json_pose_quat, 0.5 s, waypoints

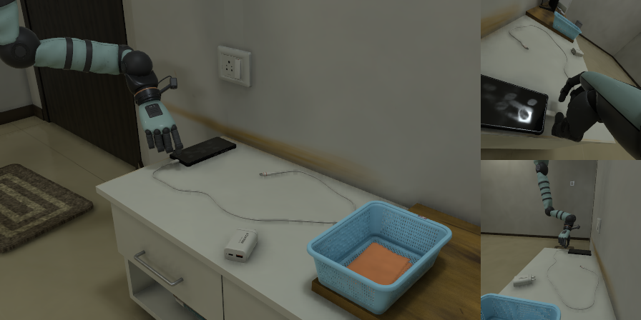R 283 -305 31, 6 -6 -100, -32 -95 4, 11, tips 16 28 108, 22 65 109, 5 43 74, -11 41 66, -27 38 59. Base. Camera -383 -1260 568, 62 65 -44, 72 -70 -2
{"arm": {"position": [0.283, -0.305, 0.031], "rotation": [0.025, 0.986, -0.161, 0.035], "gripper": 0.011, "thumb": [0.016, 0.028, 0.108], "index": [0.022, 0.065, 0.109], "middle": [0.005, 0.043, 0.074], "ring": [-0.011, 0.041, 0.066], "little": [-0.027, 0.038, 0.059]}, "base": [0.000, 0.000, 0.000]}

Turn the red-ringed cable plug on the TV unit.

{"arm": {"position": [0.298, -0.308, 0.060], "rotation": [0.018, 0.999, -0.023, 0.032], "index": [0.023, 0.065, 0.109], "ring": [-0.012, 0.041, 0.065]}}
